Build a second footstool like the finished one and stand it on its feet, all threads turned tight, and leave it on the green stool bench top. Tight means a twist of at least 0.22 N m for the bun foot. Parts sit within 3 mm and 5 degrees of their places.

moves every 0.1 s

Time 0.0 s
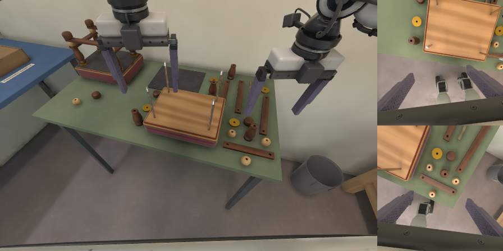C552 R557584323500600500600500503128e616526277 L472572333500600500600500503128e410511290

hold
R500496500
R500490500
R500481500
R500472500
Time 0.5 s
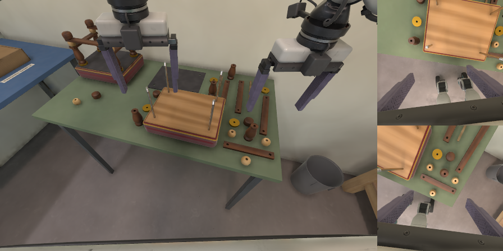C552 R558578323500600500600500503128e615525277 L472572333500600500600500503128e410511290

R500471500
R500479500
R500489500
R500496500
hold
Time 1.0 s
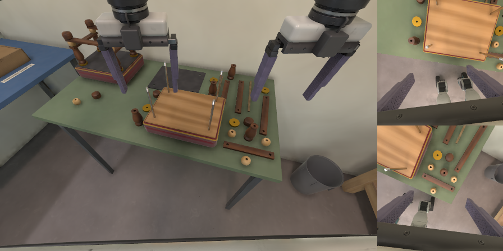C552 R557570323500600500600500503128e614521277 L472572333500600500600500503128e410511290

hold
B500500502
B500500512
B500500529
R498500500 L498500500 B500500545
B500500554
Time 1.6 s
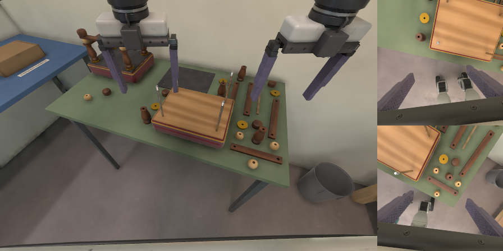C552 R557570323500600500600500503128e614521277 L471572333500600500600500503128e410511290

B500500553
B500500542
B500500525
B503500511
R502500500 L502500500 B512500511
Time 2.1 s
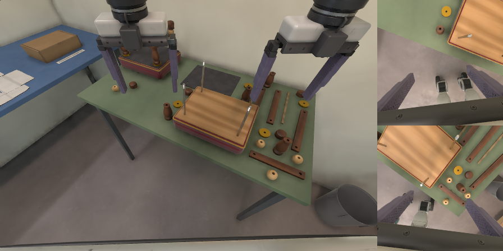C552 R557570323500600500600500503128e614521278 L471571333500600500600500503128e410511290

B525500523
R499501503 B538501537
L497502503 B549502548
R498500502 B556503555
B560504559
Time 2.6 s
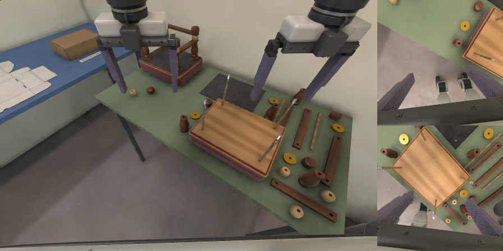C552 R557570323500600500600500503128e614521277 L471571333500600500600500503128e410511290

B561504560
B558503558
L500500499 B552502552
B542502542
B531501531
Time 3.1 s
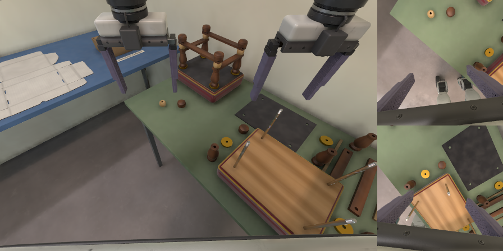C552 R557570323500600499600500503128e614521277 L471572332500600500600500503128e410511289

B518501518
R501499498 B506500505
R502499497 L502499499 B500500492
B501500481
L501500500 B504500471
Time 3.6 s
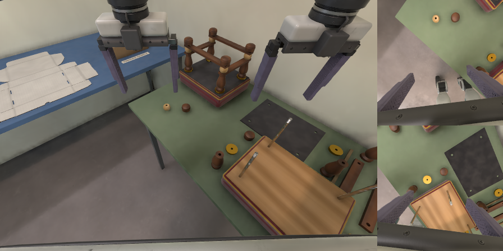C552 R558570323500600500600500503128e614521278 L472571333500600500600500503128e410511290

L500501501 B506500461
R501501500 L501500501 B507500452
B508499444
B509499437
B510499431
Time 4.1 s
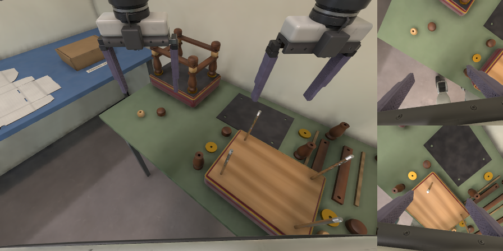C552 R558570323500600500600500503128e616521275 L472571333500600500600500503128e413511293

B511500427
R501500500 B511500423
L501500500 B511499421
B511499422
B511499423
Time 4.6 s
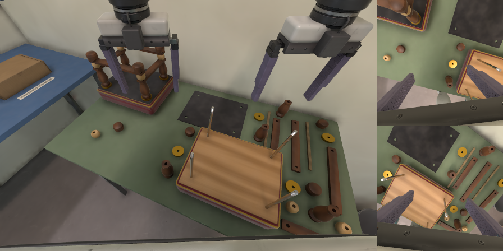C552 R558570323500600500600500503128e614522277 L472572333500600500600500503128e411511290

B510499425
B509499430
B509499436
B508500442
R499500500 L499500500 B507500450
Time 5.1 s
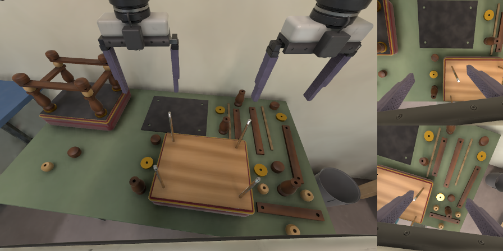C552 R558570323500600500600500503128e614522277 L472572333500600500600500503128e411511290

B506500459
R499499500 B505500468
L499500500 B503500479
B501500490
R498500500 L498500499
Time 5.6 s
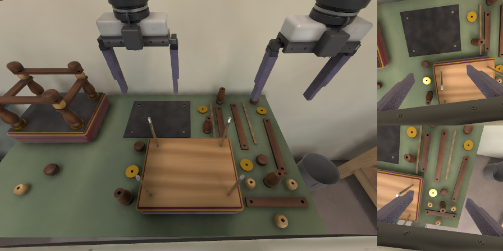C552 R558570323500600500600500503128e614521277 L472572333500600500600500503128e411511290

hold
hold
hold
R501500500
hold
hold
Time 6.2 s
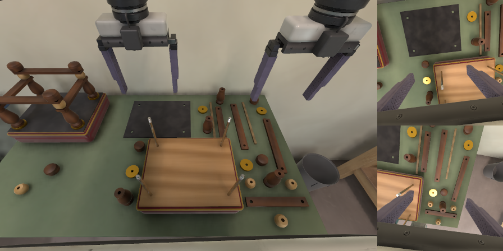C552 R557570323500600500600500503128e614521277 L472572333500600500600500503128e410511290

R499501501500501500460 L499501500500499500472
R496503503500504500460 L497504502500497500500
R490507506500508500460 L492508504500493500500
R480514512500516500500 L485515508500486500500
R471522518500525500478 L478522512500479500500
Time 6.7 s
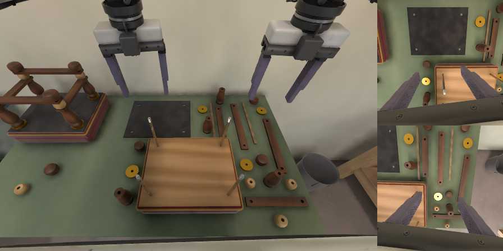C552 R553573326500600500599500489088e610522281 L468575334500600500599500515100e408513290

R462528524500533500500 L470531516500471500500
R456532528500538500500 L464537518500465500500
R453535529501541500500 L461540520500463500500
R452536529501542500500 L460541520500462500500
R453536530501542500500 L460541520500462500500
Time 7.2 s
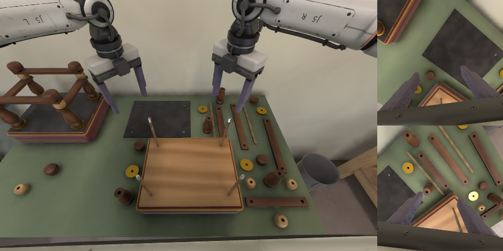C552 R527593342501600499561499421085e589527296 L447598345500600499565501576100e400523288

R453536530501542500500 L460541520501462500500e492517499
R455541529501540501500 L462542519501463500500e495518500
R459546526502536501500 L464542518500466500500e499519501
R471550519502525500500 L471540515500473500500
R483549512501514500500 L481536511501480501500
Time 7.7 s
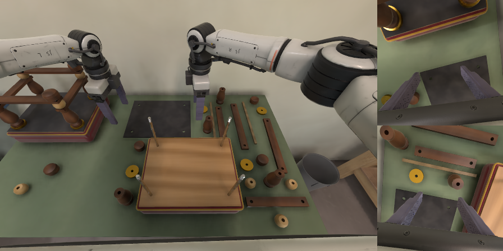C552 R506617355501600499504499400085e560539302 L428620354501600499508501600100e398533288

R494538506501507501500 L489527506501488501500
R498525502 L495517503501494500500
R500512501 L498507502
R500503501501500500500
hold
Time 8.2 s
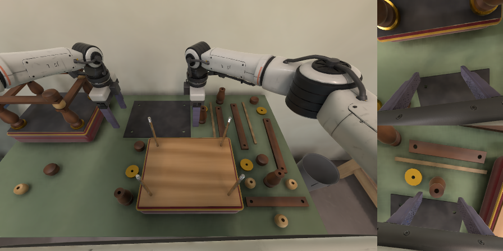C552 R505626356500600500500500400085e555546302 L426626356501600500500500600100e399538289

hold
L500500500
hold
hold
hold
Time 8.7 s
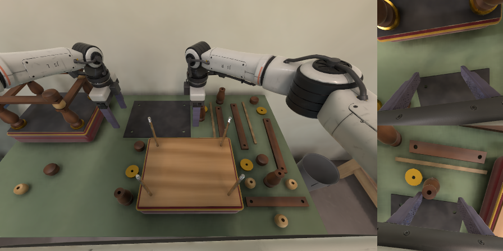C552 R505626356500600500500500400085e556546302 L426626356500600500500500600100e399538289

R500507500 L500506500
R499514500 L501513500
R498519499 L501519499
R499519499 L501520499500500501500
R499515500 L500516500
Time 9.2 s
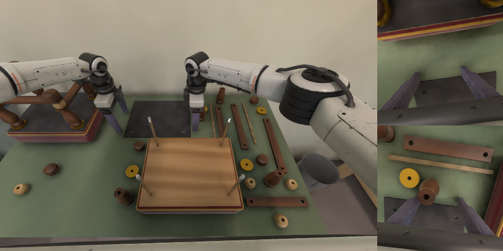C552 R505634356500600500500500400085e554549301 L426634356500600500500500600100e401541289

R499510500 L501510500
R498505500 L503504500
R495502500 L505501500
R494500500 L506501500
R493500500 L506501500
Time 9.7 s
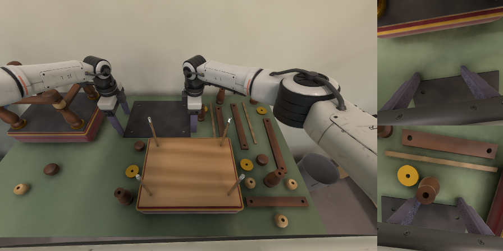C552 R503636356501600500500500400085e551551301 L427636356499600500500500600100e402543290

L505501500
L505500500
R496496500 L505496500
R496490500 L506490500
R496478498 L506479499
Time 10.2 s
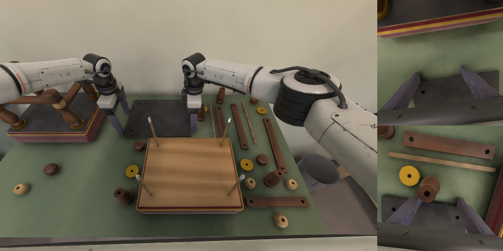C552 R504634356501600500500500400085e551550300 L428634356498600500500500600100e402542290

R497468496 L507469496
R500459493 L509459493
R503452488e526469503 L512452489
R504448485e526467502 L514448486
R505448484e524472499 L515447484
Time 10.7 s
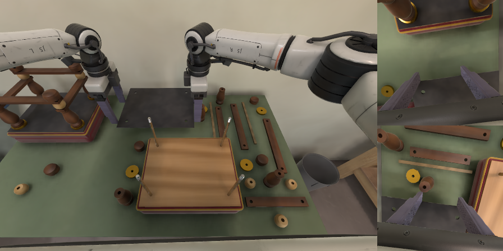C552 R507610351501600501500501400085e562537302 L431610350498600501500499600100e396530287

R506448483e522475498 L515448483
R506448483e520472496 L515448483
R506448483e517473495 L515448484
R505449483 L515449483
R506455481 L516456482
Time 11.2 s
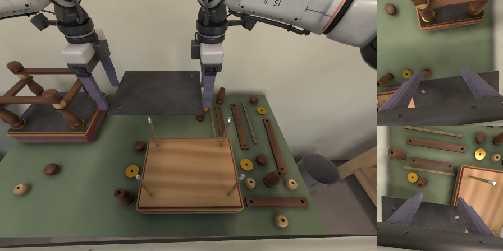C552 R512583342502600501500501400085e573523300 L436583342498600500500500600100e393517282

R508464479 L517464480
R512476473 L522476473e496486492
R516485466 L526485466e495487491
R521491459 L530491460e495489491
R523494455 L532494456
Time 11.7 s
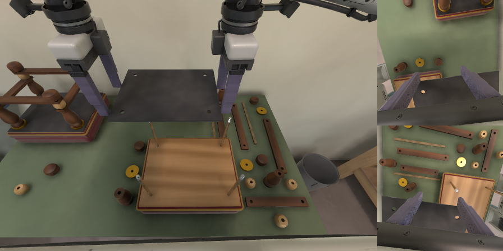C552 R522575327502600501500501400085e588517294 L446575327498600500500500600100e391510277

R524495454 L533495454
R523496456 L532495456
R519496462 L528496462
R514497469 L523497469
R509498479 L518498479
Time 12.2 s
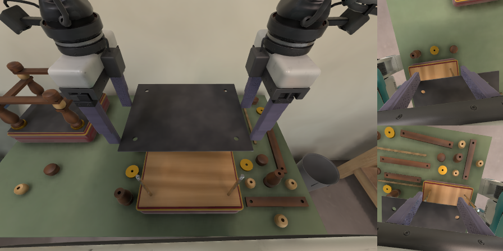C552 R535573305501600501500501400085e605518284 L459573304498600500500500600100e391506276

R504498487 L513498487
hold
R497499498 L506499498
hold
hold
R495499496 L505499496
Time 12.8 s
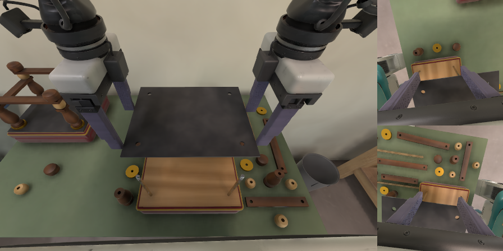C552 R537573302502600500500500400085e607518282 L461573302498600500500500600100e392506276

R495500490 L504500490
R495501481 L505500482
R496502474e506496494 L505502475e494496492
R496505473 L505505474
R496509477 L505508477
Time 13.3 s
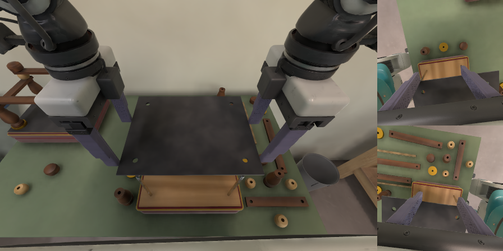C552 R537574292502600501500501400085e609517281 L461575292498600500500500600100e390505274

R496510486 L505509486
R496509495 L505509495
R495509499 L505509499
R495509500 L504509500
R495509500 L505509500
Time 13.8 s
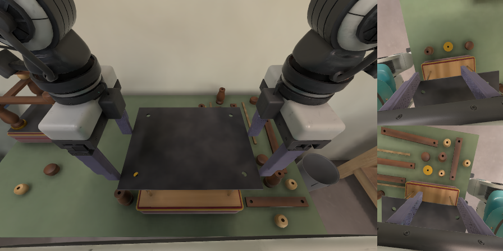C552 R537580289502600500500500400085e610519280 L461580288498600499500501600100e389507274

R496510500 L505510500
R496511500 L505511500
R496511500 L505510500
R496507499 L505507500
R497503499 L506503500
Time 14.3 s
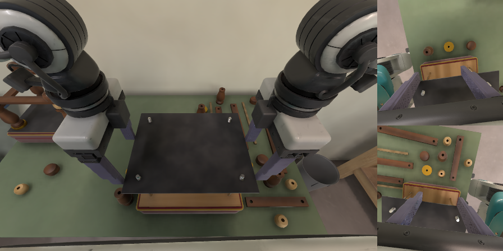C552 R537585288502600500500500400085e611522281 L461585288498600499500501600100e389509276

R496501501 L506501501
R496501502 L505501502
R494501502 L504501502
R493501501 L503501501
R494501499 L503501499
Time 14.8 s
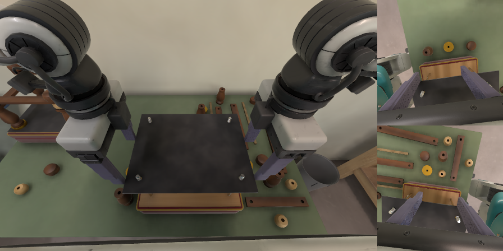C552 R537586289502600500500500400085e610523281 L461586288498600499500501600100e389510276

R495502498 L504501498
R496505499 L505504499
R496510500 L506510501
R496519501 L506519501e501505504
R496528501 L505528501
